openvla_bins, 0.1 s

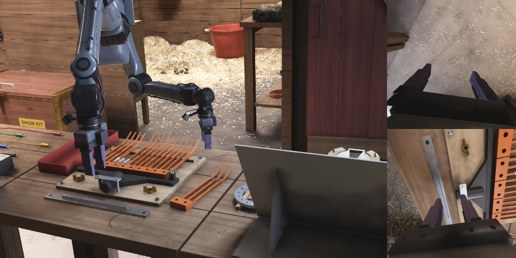R -279 109 1493, 5 94 34, 41 -34 85, 44. L 57 59 2290, 6 93 35, -11 -34 93, 94. Base. Camera 1561, -6 -93 -35

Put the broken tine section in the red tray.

131 121 147 128 128 128 121 128 128 128 128 128 128 255 128 128 128
